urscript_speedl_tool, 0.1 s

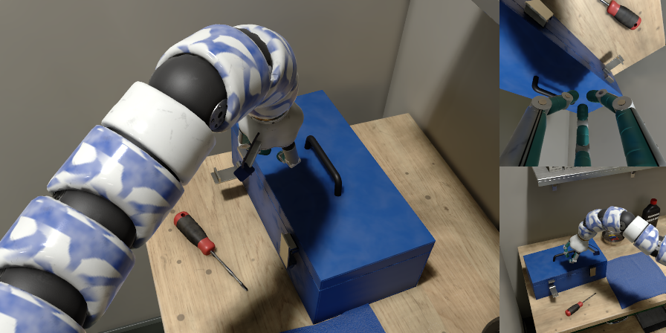R 40 610 610, 11 92 38, -58 -26 77, 15, tips 0 -16 147, 13 8 147, -13 8 147. Camera 841, 0 73 68, 100 0 0

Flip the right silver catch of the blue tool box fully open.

speedl(in_tool([0.020, -0.044, -0.001, 0.07, -0.11, -0.10]), a=5)
rq_move(229)
set_thumb([0.000, 0.000, 0.000])
set_index([0.000, 0.000, 0.000])
set_middle([0.000, 0.000, 0.000])
